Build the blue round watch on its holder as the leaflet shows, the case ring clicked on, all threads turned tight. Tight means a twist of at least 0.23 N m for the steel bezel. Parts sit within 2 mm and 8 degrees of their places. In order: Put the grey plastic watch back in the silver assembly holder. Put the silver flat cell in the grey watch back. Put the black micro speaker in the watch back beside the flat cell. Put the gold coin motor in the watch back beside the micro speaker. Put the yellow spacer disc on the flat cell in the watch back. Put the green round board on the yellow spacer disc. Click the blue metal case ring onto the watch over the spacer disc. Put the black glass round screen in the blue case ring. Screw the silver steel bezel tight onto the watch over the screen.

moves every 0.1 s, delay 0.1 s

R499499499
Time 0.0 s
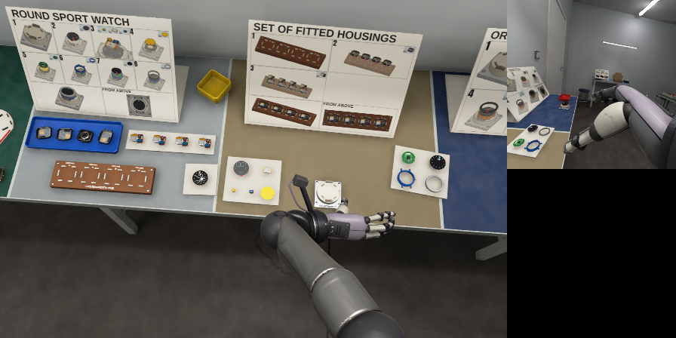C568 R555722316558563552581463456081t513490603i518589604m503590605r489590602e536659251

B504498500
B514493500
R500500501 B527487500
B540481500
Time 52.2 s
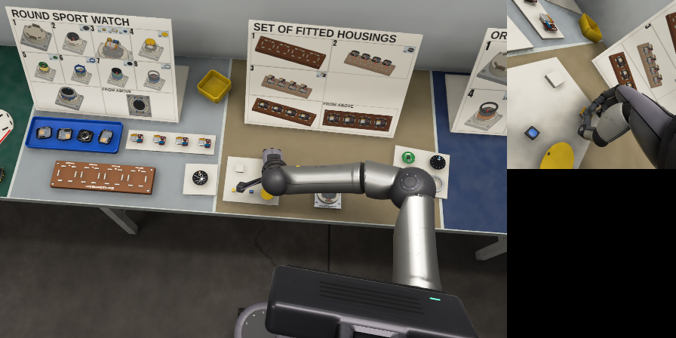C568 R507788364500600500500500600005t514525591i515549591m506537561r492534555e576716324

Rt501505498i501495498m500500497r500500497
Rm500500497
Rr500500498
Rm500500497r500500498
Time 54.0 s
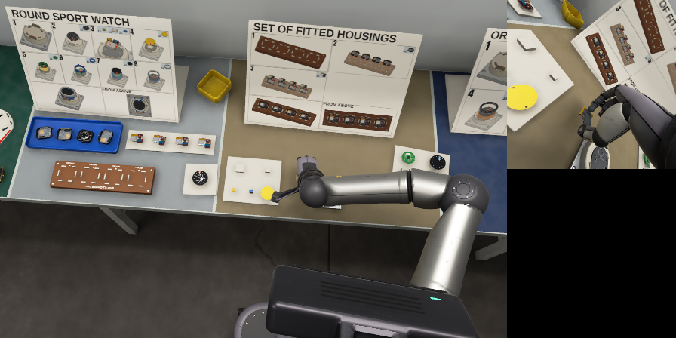C568 R533780353499600501503499600005t514525591i515549592m506538554r492536548e602709315

R547501477499503499500
R534505483
R523507489500502500500
R512506494
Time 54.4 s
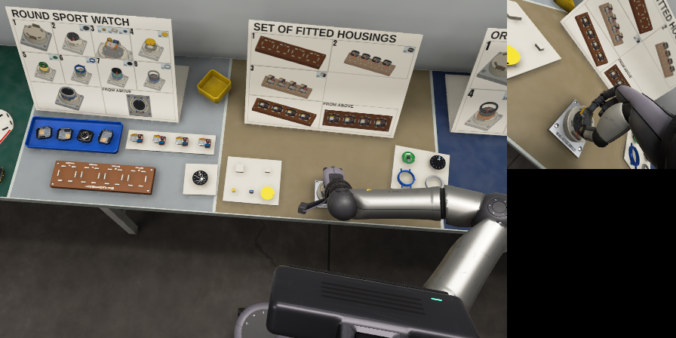C568 R546780347500600500506500600005t514525591i515549592m506538554r492536548e614710307

hold
hold
R500500499
hold
hold
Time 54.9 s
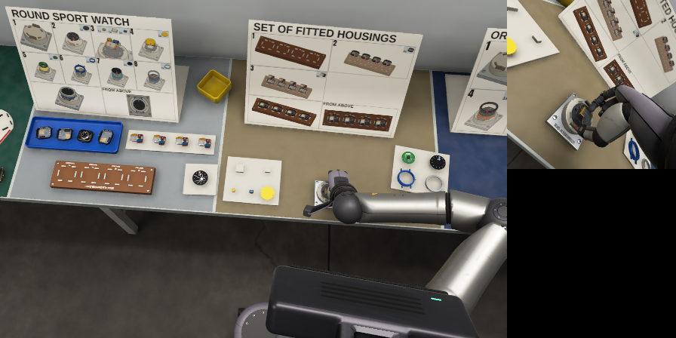C568 R547782346499600500507500600005t514525591i515549592m506538554r492536548e615710306

R499502499
R499505500499501499500
R499507500
R499507500
R499506499500500500500
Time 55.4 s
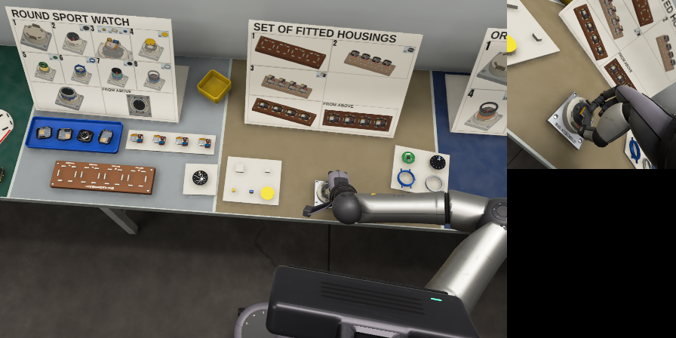C568 R547783346500600500507500600005t514525591i515549592m506538554r492536548e614711307

R499505499
hold
hold
hold
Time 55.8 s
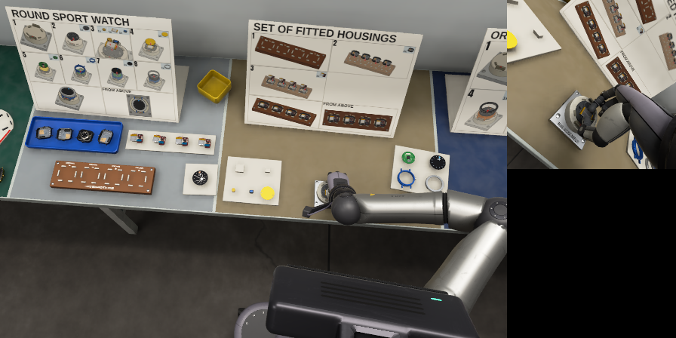C568 R547784346500600500507500600005t514525591i515549592m506538554r492536548e614712307

R499500500i500496499
R499499500
R499498500
R499498500500501500500
hold
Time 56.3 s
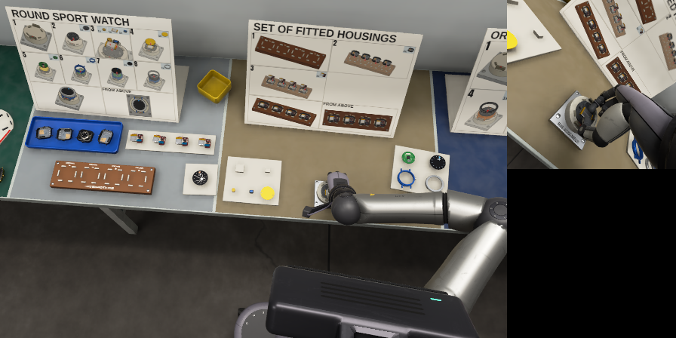C568 R547784346500600500507500600005t514525591i515548592m506538554r492536548e614711307

R499500499
hold
R499501499
R499501500
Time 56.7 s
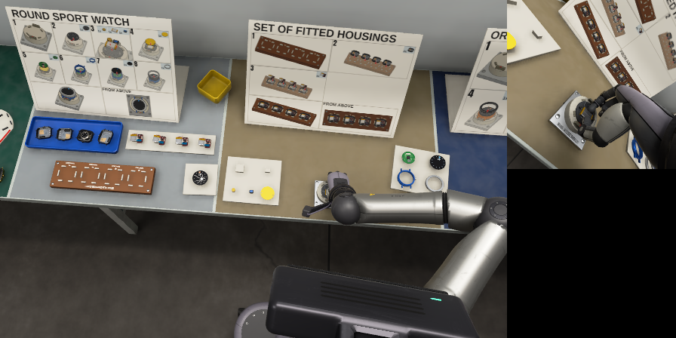C568 R547784346500600500508500600005t514526591i515549593m506538554r492536548e614711307

hold
R499501500
hold
hold
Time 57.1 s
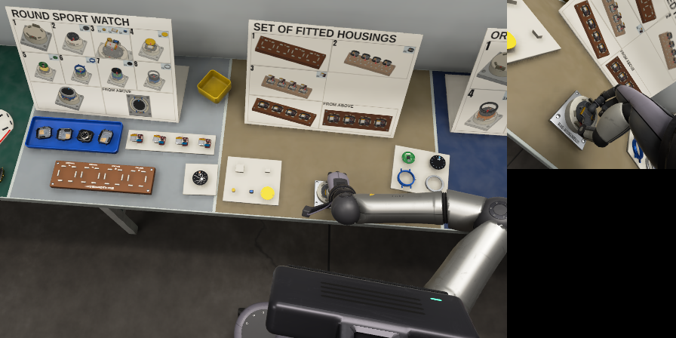C568 R547784346500600500508500600005t514526591i515549593m506538554r492536548e614712307

Rt500502499i500498499
Rt500501500i500500501
Rt500498500i500502500
Rt500497500i500503500
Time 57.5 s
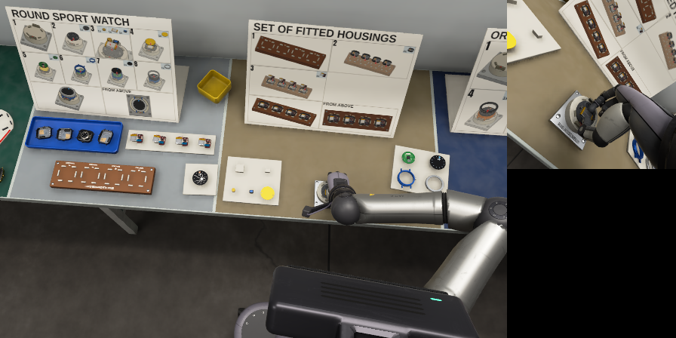C568 R547784346500600500508500600006t514525591i515549592m506538554r492536548e614712307

Rt500495500i500505500
Ri499505500
hold
Rt499497500
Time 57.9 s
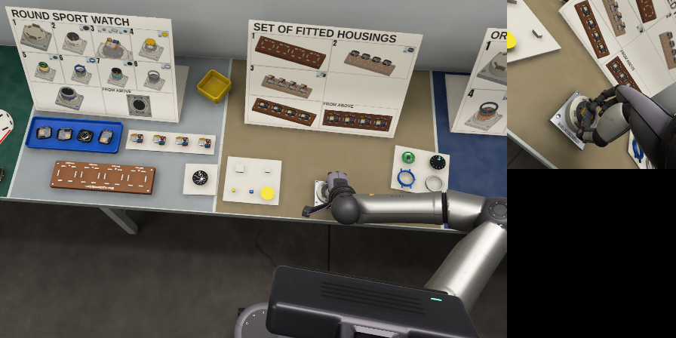C568 R547785346500600500508500600011t514522590i515553592m506538554r492536548e614712307

hold
hold
Rt500498501
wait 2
R499497499
R498493499t501502501m500499508r500498507
R496490499500497500500t501503501
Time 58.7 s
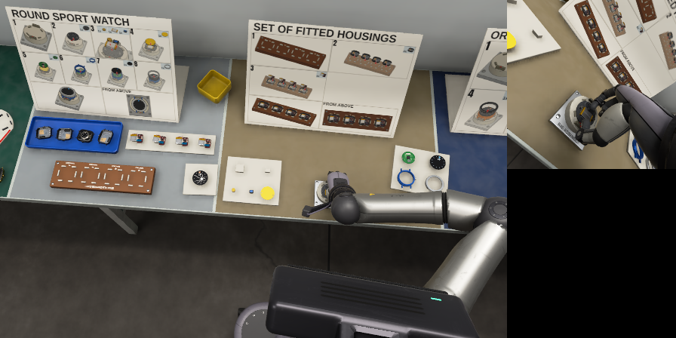C568 R547784346500600500508500600013t514520590i514554592m506537556r492535550e614711307

R493488500501494500500t500504500
R488488500500487500500t500502499i501497499
R483490500500480500500t500502500i500500499
R477492501500476500500
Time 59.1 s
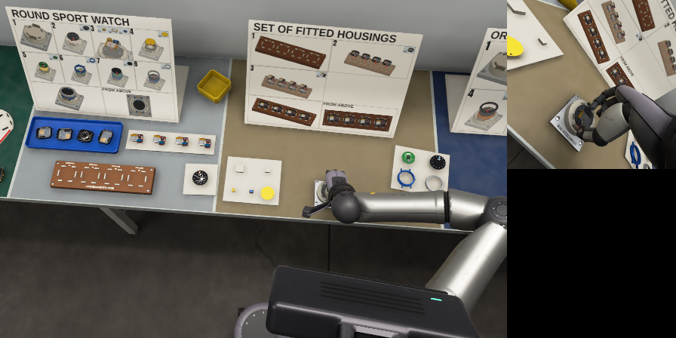C568 R544781346500600500498500600009t514524590i515553591m506537562r492534555e614709306

R473494501500473500500
R469495501500473500500e491497507
R465495501501472500500
R463496501501473500500
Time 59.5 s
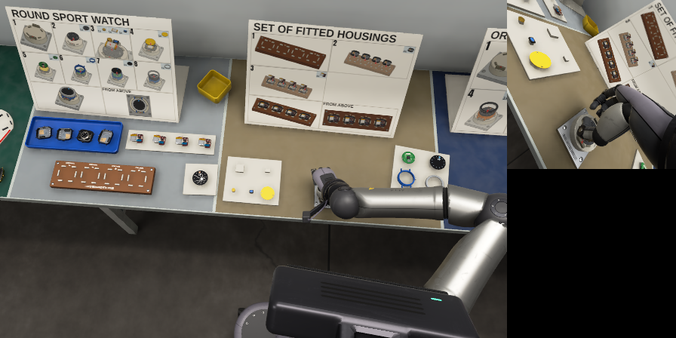C568 R536779347500600500470500595009t514524591i515554591m506537562r492534555e612708308

R462497501500472500500
R461498501500472500500
R461498501500472500500
R461499501500473501500
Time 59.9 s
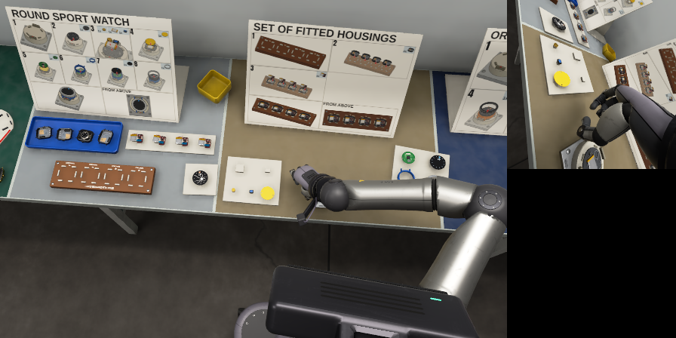C568 R524779347501600500443501582009t514524591i515554591m506537562r492534555e606706313

R461499502500473501500
R461500502500473501500
R461501502500472500500
R462502501501472500500e469494513
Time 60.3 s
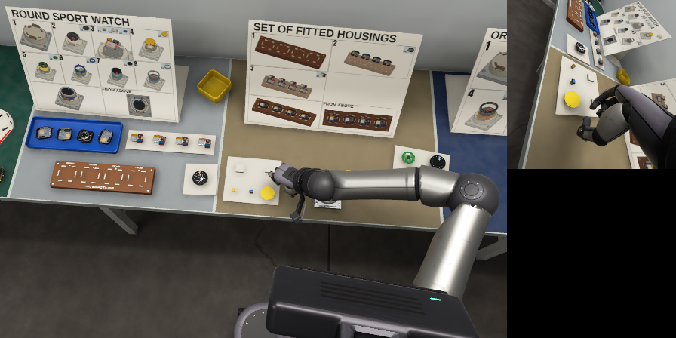C568 R513779348500600499422500563009t514524591i515554591m506537562r492534555e597703317

R464502501501473500500e469497512
R466502501501473501500e471503511
R470503501500473501500e476510510
R473504501500472501500e482521509
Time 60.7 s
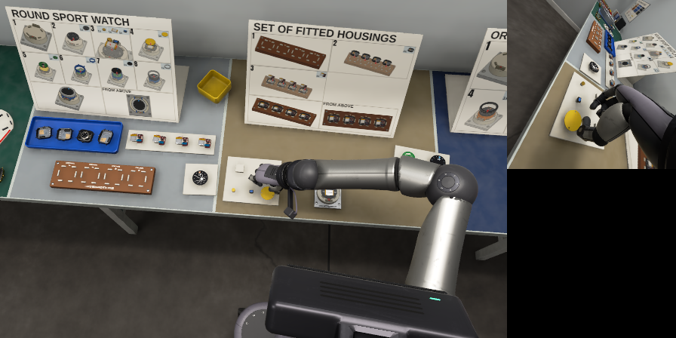C568 R503780348501600500408501538009t514524591i515554591m506537562r492534555e588703321

R477504500500472501500
R481505500500472501500
R485505499500472501500
R489505499500475500500
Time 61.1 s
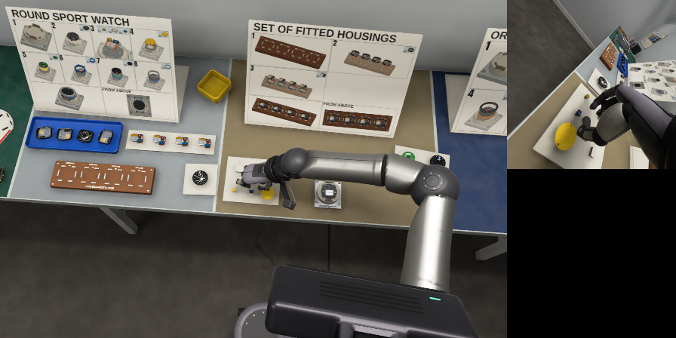C568 R496781349500600500401500510009t514524591i515554591m506537562r492534555e584711323

R493505499501478500500
hold
R498502499500492501500
hold
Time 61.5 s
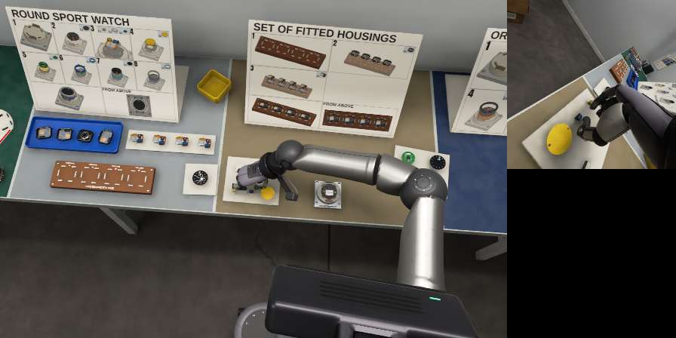C568 R495783349500600500400500492009t514524591i515554591m506537562r492534555e582717323

hold
hold
hold
R499503500501500499500
R499508500
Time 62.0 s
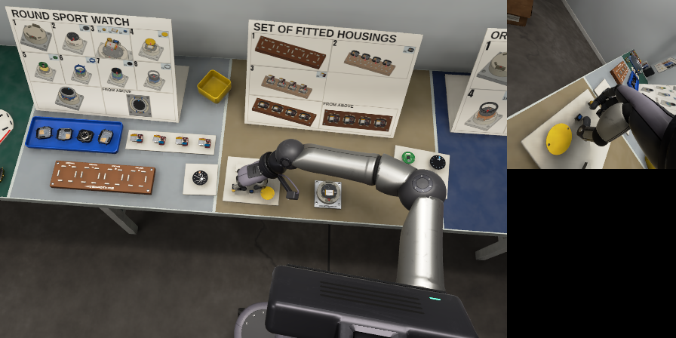C568 R495783348499600500400499491009t514524591i515554591m506537562r492534555e582717323

R499511500
R499512499
R500510499
R500508499
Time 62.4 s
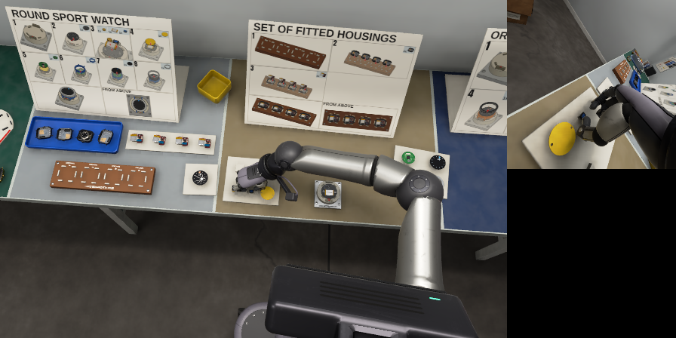C568 R494786349500600500400500491009t514524591i515554591m506537562r492534555e581719324

hold
R499503499
hold
Rt500503500i500497501
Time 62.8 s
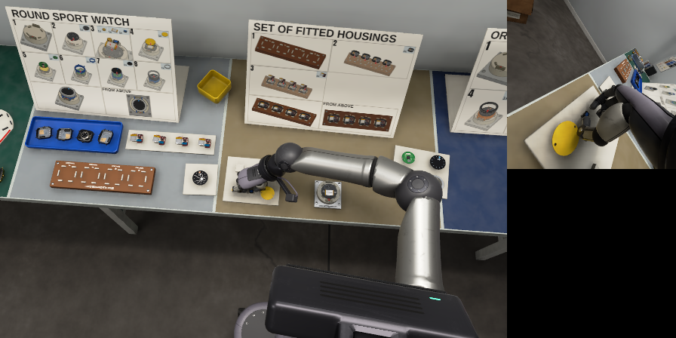C568 R494788349500600500400500491009t514524591i515554591m506537562r492534555e580720324

Rt500504500i500496501
Ri500495500
Ri501495500
Rt500502500i501495500
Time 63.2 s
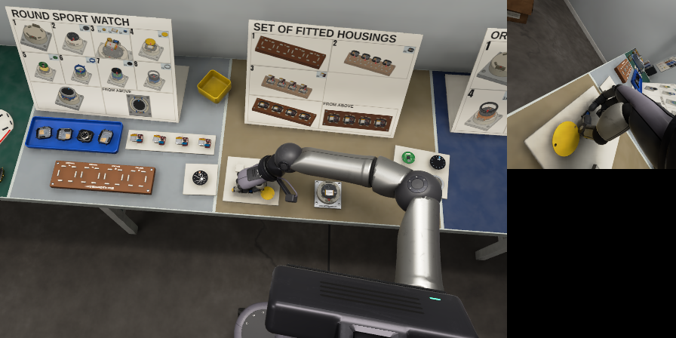C568 R494788349500600500400500491003t515528591i515549592m506537562r492534555e580720324

Ri501495500
Rt500499499i500499499
Rt500502498i500497498m500500499r500500499
Rt501504497m500500497r500500497
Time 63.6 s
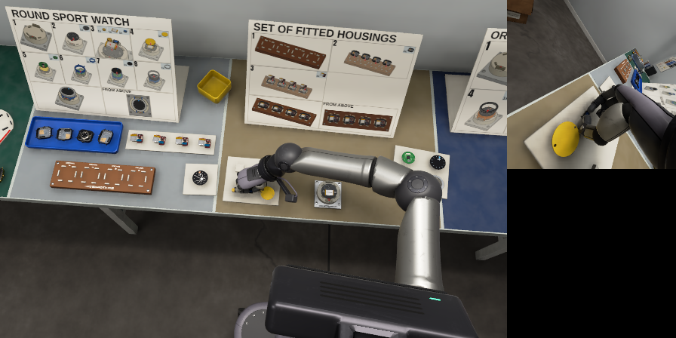C568 R494788349500600500400500491002t514528591i516547592m506537562r492534555e580720324

Rt501505498i501496498
Rm500500497
Rm500500497r500500498
Rr500500498
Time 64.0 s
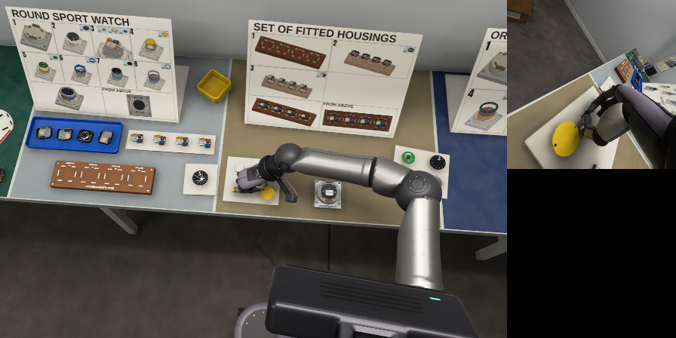C568 R494788349500600500400500491002t515528591i516547592m506537558r492534552e580720324

Rm500500497r500500498
hold
R500499499r500501498
R500496499
R501493500
